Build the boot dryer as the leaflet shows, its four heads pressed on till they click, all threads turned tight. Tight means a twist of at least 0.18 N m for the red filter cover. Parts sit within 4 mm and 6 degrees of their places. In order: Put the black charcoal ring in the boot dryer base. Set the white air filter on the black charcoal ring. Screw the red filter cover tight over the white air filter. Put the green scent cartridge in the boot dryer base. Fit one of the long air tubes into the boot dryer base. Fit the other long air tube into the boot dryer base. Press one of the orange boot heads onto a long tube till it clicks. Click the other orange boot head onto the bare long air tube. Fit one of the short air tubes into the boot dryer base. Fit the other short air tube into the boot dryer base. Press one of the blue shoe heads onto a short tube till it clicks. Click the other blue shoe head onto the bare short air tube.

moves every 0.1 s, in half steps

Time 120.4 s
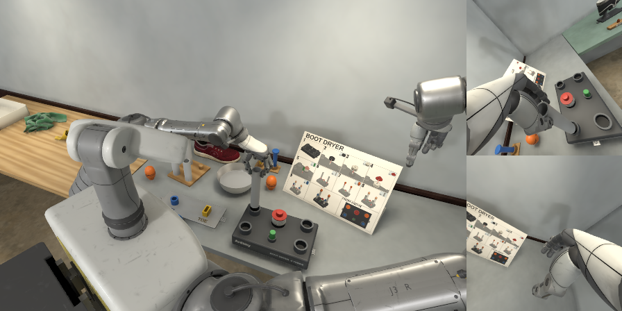C537 R619622407500600500574500567070t512508634i526593635m507594635r489543571e593595306 L519682460500600500401500515028t515471634i525428636m507425635r489454560e408645476

L496500501t501479494
Lt501479494
Lt501479494
Lt501479494
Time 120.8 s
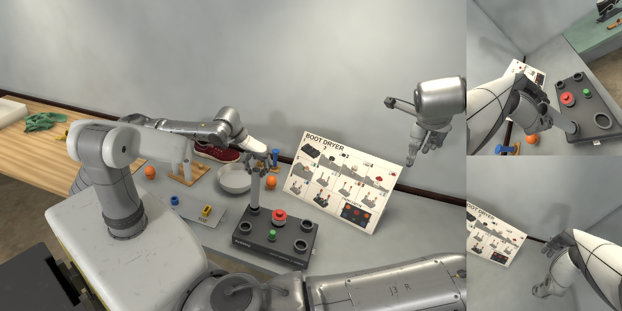C537 R619622407500600500574500567070t512508634i526593635m507594635r489543571e593595306 L519682461500600500401500515028t515471634i525428636m507425635r489454560e407645476

Lt501479494
L497500495500500498500t501479494
L496502493499500496500t501479494
L495506495t501479494
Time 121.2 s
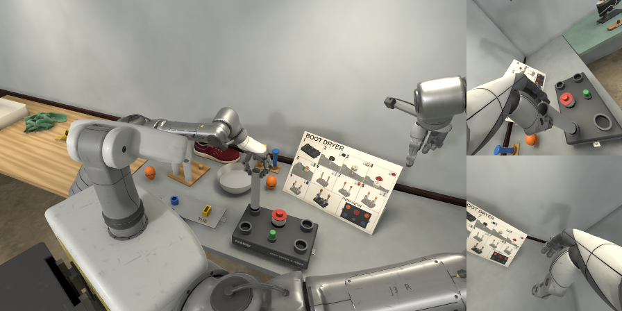C537 R619622407500600500574500567070t512508634i526593635m507594635r489543571e593595306 L518683460502600500401502515028t515471634i525428636m507425635r489454560e406646476

L495510497t501479494
L498512499t501479494
L500514498t501479494
L500518498t501479494
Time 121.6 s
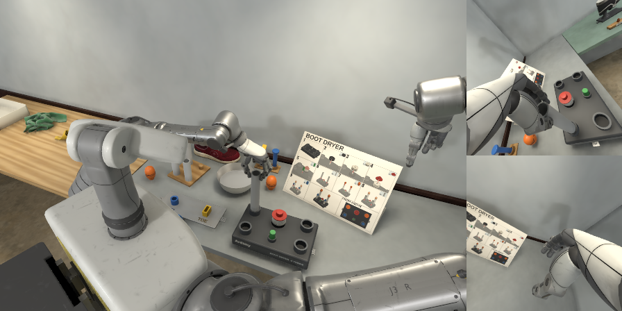C537 R619622407500600500574500567070t512508634i526593635m507594635r489543571e593595306 L518686460502600500401502515028t515471634i525428636m507425635r489454560e406648475

L498518499t501479494
L498516499t501479494
L500516498t501479494
L500514498t501479494
